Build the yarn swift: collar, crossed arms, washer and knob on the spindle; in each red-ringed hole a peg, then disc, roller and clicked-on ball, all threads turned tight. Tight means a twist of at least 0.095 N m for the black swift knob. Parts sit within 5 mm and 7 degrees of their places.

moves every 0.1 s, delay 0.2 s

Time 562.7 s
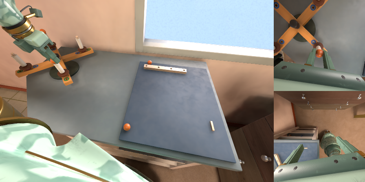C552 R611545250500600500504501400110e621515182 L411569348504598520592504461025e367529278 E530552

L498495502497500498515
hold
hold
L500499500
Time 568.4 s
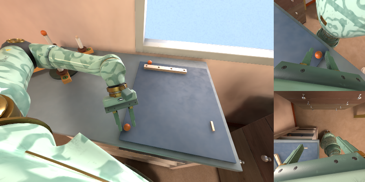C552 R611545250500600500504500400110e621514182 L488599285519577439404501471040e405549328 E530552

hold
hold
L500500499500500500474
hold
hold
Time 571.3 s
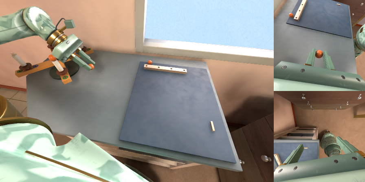C552 R611545250500600500504500400110e621514182 L448575346563576488481499402025e372532292 E530552

L472486538500481500500
L472487538500480500500
L472487538500480500500
L472486538500480500500
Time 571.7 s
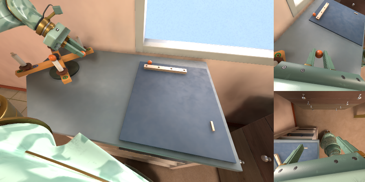C552 R611545250500600500504500400110e621514182 L438570361564577503506500400025e372532292 E530552

L471486538500480500500
L471487538500480501500
L472487538500481501500
L473489535500482500500
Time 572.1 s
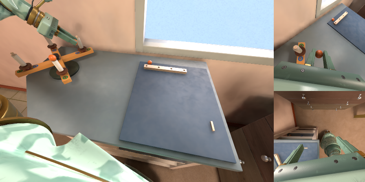C552 R611545250500600500504500400110e621514182 L425564379560577523537499407025e373532295 E530552

L479496528501485500500
L486503518501490501500
L494504509501495501500
L498502503
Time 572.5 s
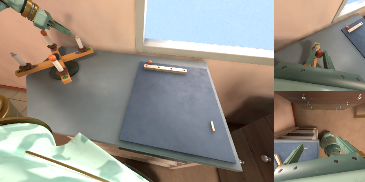C552 R611545250500600500504500400110e621514182 L415561392553577537558499418025e376532300 E530552

hold
hold
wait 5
L508500504
L516501507
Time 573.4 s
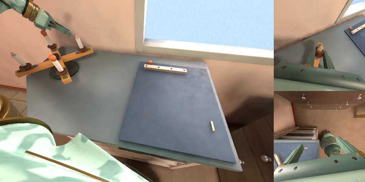C552 R611545250500600500504500400110e621514182 L414562394551577538560500420025e376533301 E530552

L519503509
L515504507
L509503504
hold
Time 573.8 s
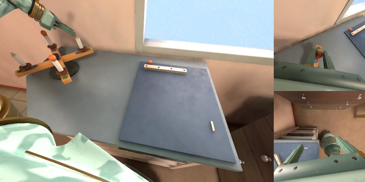C552 R611545250500600500504500400110e621514182 L419563396551577538560500420025e378533304 E530552

hold
hold
L499502500
L499505500499500500500
L501507500498500502500
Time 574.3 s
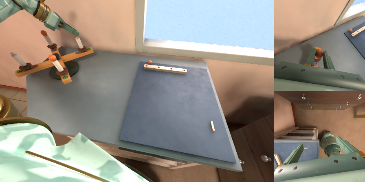C552 R611545250500600500504500400110e621514182 L421564397551577538560500420025e379534305 E530552

L503509501498500503500
L503510502498500503500
L502510501498500502500
L500511501
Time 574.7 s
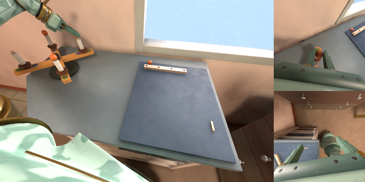C552 R611545250500600500504500400110e621514182 L422566398550578537560500420025e380534306 E530552

L500513501
L499511501499499501500
hold
L499507500499500501500
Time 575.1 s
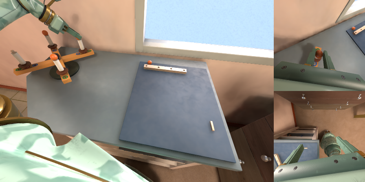C552 R611545250500600501504501400110e621515182 L422569398549579536560500420025e380535307 E530552

hold
hold
L498503500500500500500
L497500499501500498500
L497497499501500497500
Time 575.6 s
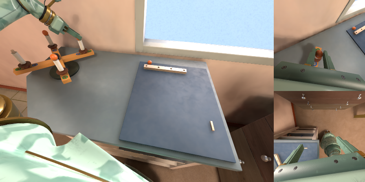C552 R611545250500600501504501400110e621515182 L422569398549579537560500420025e380535307 E530552

L497495498501500498515
L498496499501500499500
L499497499
hold
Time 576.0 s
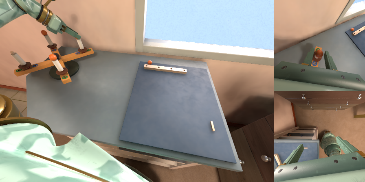C552 R611545249500600500504500400110e621514182 L421567397551577538560500420040e379534305 E530552

L500497499
L500489499
L504479499
L517475498498498501500
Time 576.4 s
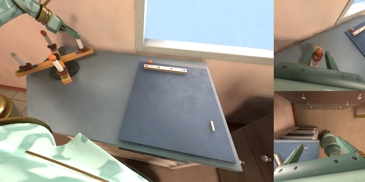C552 R611545250500600500504500400110e621514182 L421566397551577538560500420040e379534305 E530552

L532477497497497502500
L544493497496496503500
L549510497496495503500
L550520496496495503500
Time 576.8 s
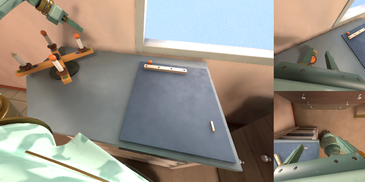C552 R611545250500600500504500400110e621514182 L428558397549578538562499422040e381534308 E530552

L551522495496495503500
L550522496496495504500
L551522495496495504500
L550522495496495503500
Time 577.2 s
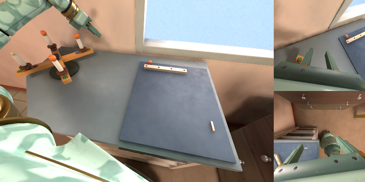C552 R611545250500600500504500400110e621514182 L451565395542583537568498427040e387537315 E530552

L551522495496495503500e529505522
L550522496496495504500e533505522
L550520496497495504500
L550521495497495503500
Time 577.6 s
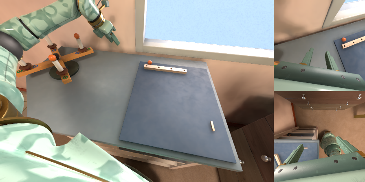C552 R611545249500600500504500400110e621514182 L473574393534587535574498432040e398540324 E530552

L550521495496495503500
L550522495496495503500
L550521496497495504500
L549520496497495504500
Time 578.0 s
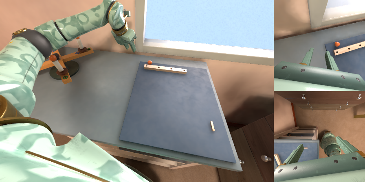C552 R611545250500600500504500400110e621514182 L494583391527591533579498438040e415543333 E530552

L547519495497495503500
L538516496497496502500
L526511497498497502500
L514505499
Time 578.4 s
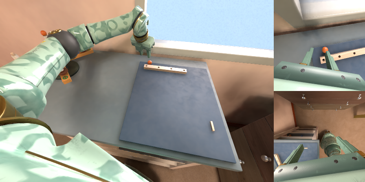C552 R611545250500600500504500400110e621514182 L514592389521593530583500444040e435546338 E530552

hold
hold
hold
hold
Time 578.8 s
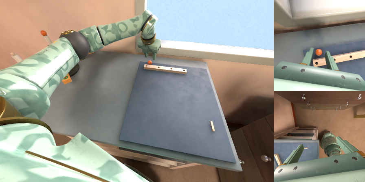C552 R611545250500600500504500400110e621514182 L519594388519594529584500446040e444547338 E530552

L500500499
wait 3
L501507499
L501515498
L501520498
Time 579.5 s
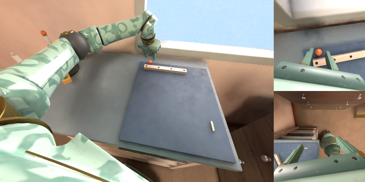C552 R612545250500600500504500400110e621514182 L519594388519594529584500446040e444547338 E530552

L500518499
L499511500
L499504500
hold
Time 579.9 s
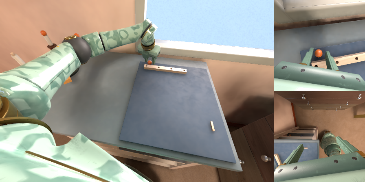C552 R611545250500600500504500400110e621514182 L520602388519594529584500445040e444551337 E530552

hold
L500499500500500500473
hold
hold
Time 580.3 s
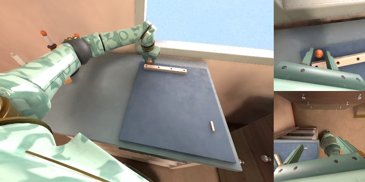C552 R611545250500600500504500400110e621514182 L519603388519594529584500446039e444551337 E530552

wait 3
L499488499
L495477498500499500500
L480470495500496500500
L464471491500492500500
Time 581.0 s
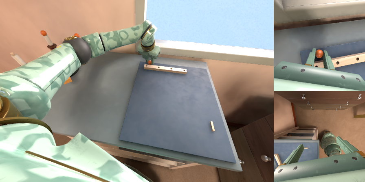C552 R611545250500600500504500400110e621514182 L519602388519594529584500446025e444550337 E530552

L451476489499489500500
L445484487499488500500
L443487487499487500500
L442488487499487501500
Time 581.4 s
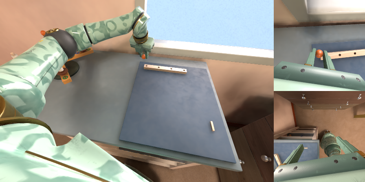C552 R612545250500600500504500400110e621515182 L507590385516594531589500454025e431545337 E530552

L442487487499487501500
L443488486499487500500
L442488486499487500500
L442488486499487500500
